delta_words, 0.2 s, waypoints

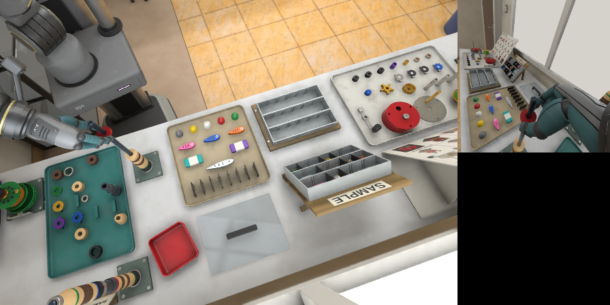R -280 420 206, 33 86 38, 75 0 -66, 15, tips 13 19 104, 13 56 105, 5 38 53. Base. Camera 1419, -5 93 35, 100 6 0

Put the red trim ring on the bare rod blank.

R down 73 tipaway 0 close 15t501511497i502489497m500500501
